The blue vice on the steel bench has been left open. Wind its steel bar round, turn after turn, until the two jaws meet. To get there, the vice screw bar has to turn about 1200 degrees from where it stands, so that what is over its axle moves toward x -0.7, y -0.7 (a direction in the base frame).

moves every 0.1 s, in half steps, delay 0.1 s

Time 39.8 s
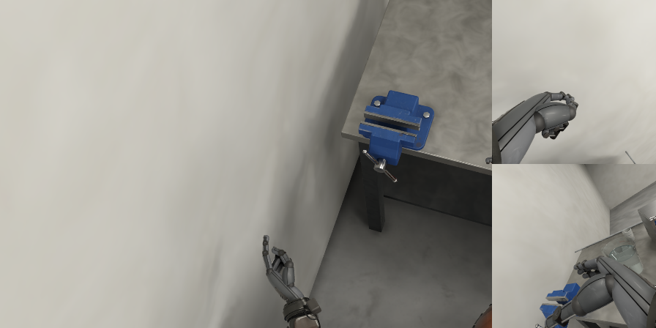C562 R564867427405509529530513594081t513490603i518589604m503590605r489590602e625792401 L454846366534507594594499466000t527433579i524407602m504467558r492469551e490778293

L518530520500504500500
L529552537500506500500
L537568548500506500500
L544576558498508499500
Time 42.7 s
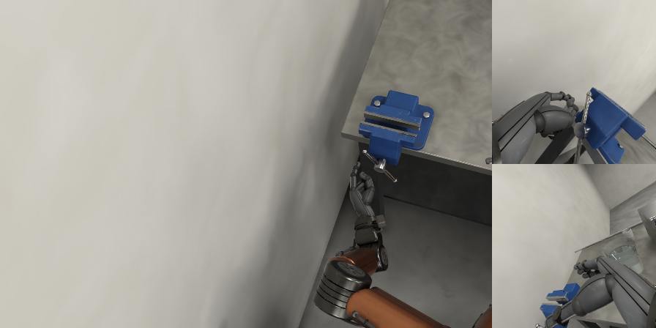C562 R564867427405509529530513594081t513490603i518589604m503590605r489590602e625792401 L501914433560508579580498440000t527434580i524408602m504466554r492468550e479847344

L527482523
L536472501
L554474482
L572482474i501502501
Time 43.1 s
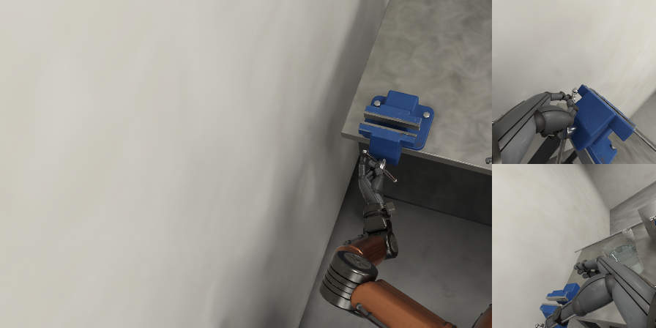C562 R564867427405509529530513594081t513490603i518589604m503590605r489590602e625792401 L507911438560509579580497440000t527434580i523406601m504466554r492468550e482846348

L582504471i502504502
L580530470i501506503
L564558477i500508504e527554519
L544578485i497509504
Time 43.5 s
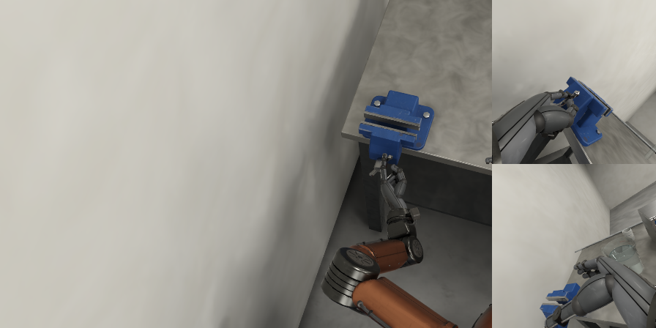C562 R564867427405509529530513594081t513490603i518589604m503590605r489590602e625792401 L521911433560508580580498440000t527434580i528400598m504466554r492468550e483848350

L515588495i495508504
L487590506i492508504
L457578518i491507503
L437560525
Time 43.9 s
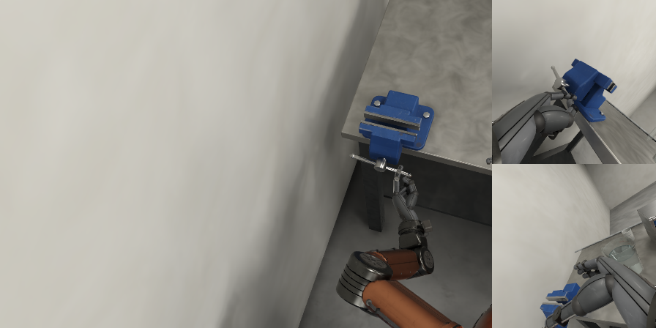C562 R564867427405509529530513594081t513490603i518589604m503590605r489590602e625792401 L524929432560508580580500440000t527434580i530412603m504466554r492468550e490865351

L424532531i492501501
L419504533i494499500
L422470530i495494499
L434444526i497490498
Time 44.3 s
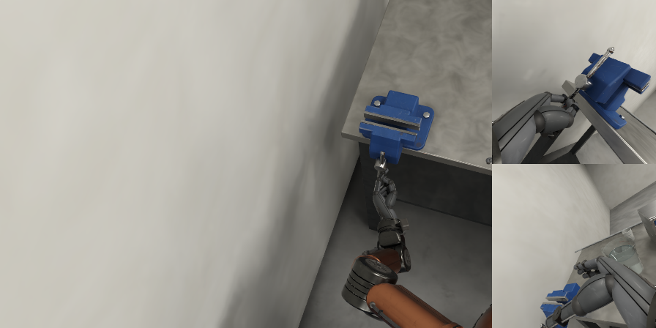C562 R564867427405509529530513594081t513490603i518589604m503590605r489590602e625792401 L510934438561508579580498439000t527435580i521425606m504466554r492468550e490865350

R500500500 L454424519i499486497
L477410510i501486497
L507408498i504485496
L534418489i506486495
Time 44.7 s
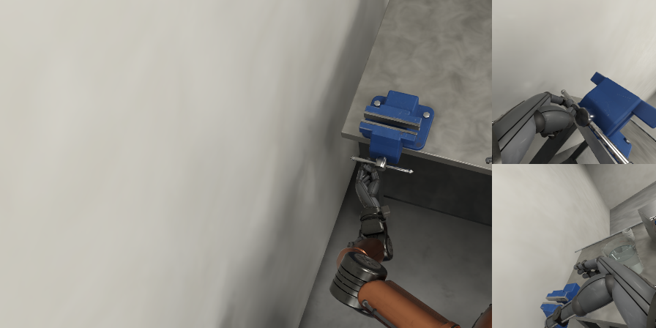C562 R564867427405509529530513594081t513490603i518589604m503590605r489590602e625792401 L503922441560509579580496440000t527435580i514418605m504466554r492468550e485855350

L561438480i508491497
L576464473i509494497
L582496471i509499499
R501498498 L579524472i508503501
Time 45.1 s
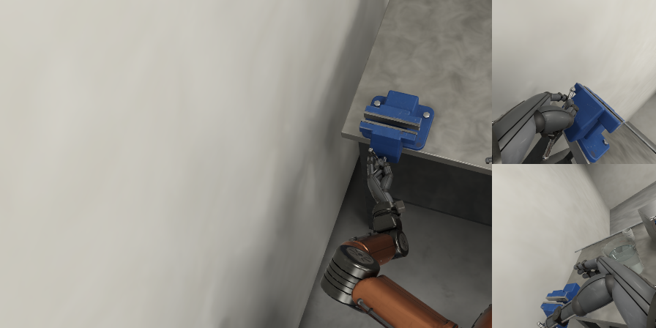C562 R564867427405509529530513594081t513490603i518589604m503590605r489590602e625792401 L513909437560508580580497440000t527435580i518397597m504466554r492468550e483844350

L566552478i506507504e528552521
L547574484i503511506
L522588493i499514508
L495592502i493513507
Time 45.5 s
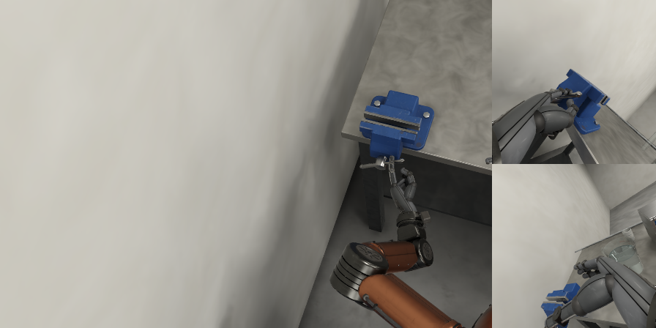C562 R564867427405509529530513594081t513490603i518589604m503590605r489590602e625792401 L526919433560507580580499440000t527435580i536398595m504466554r492468550e489857353

L465584514i490506504
L441570525i488505503
L426542532i488502502
L416512534i489499501
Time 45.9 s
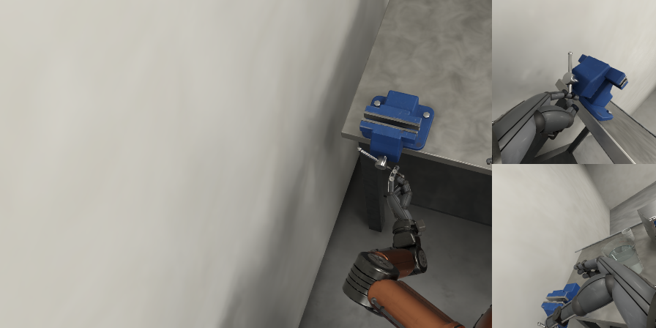C562 R564867426405509529530513594081t513490603i518589604m503590605r489590602e625792401 L521933435560508580580500440000t527435580i533415603m504466554r492468550e492866353

L419480533i492495500
L429454529i496489498
R500500500 L449430521i498485496
L472414513i500484496
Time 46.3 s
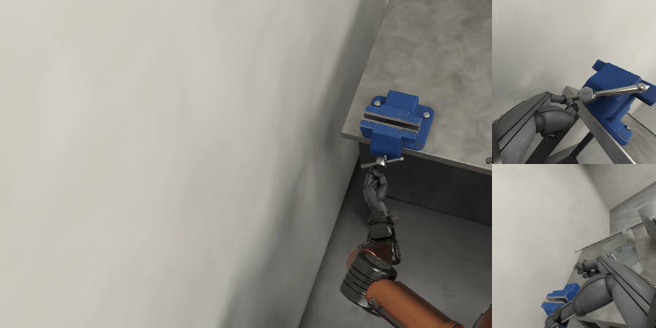C562 R564867427405509529530513594081t513490603i518589604m503590605r489590602e625792401 L507930441561508579580498439000t527435580i519423606m504466554r492468550e490863352

L502410501i503485495
L530418490i506492497
L557438481i507494497
L572460474i508497499
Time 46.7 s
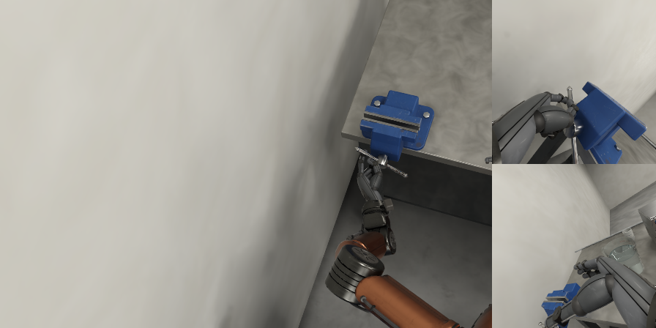C562 R564867427405509529530513594081t513490603i518589604m503590605r489590602e625792401 L506914441560508580580497440000t527435580i516405601m504466554r492468550e485847351

L579492472i508499499
L579520472i507505503
L569550475i504508504e528548521
L554572482i501511506e532562518
